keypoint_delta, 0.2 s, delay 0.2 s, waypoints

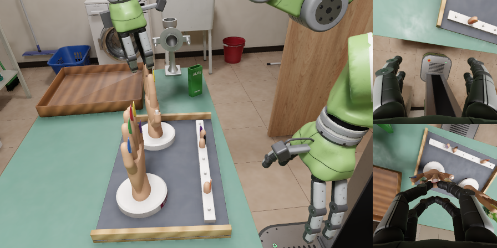R -119 256 599, 11 99 5, 37 0 -93, 6, tips 18 -10 145, 18 12 145, -18 5 145, -18 -5 145. L 180 379 303, -15 99 9, -22 -12 97, 126, tips 18 74 147, 18 -74 147, -18 -74 147, -18 74 147. Base. Camera 1366, -2 59 81, 100 3 0

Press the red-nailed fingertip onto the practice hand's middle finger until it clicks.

R499512500504500495500500505t500522488i500467481m500470480r500531479 L499501500 B500500500
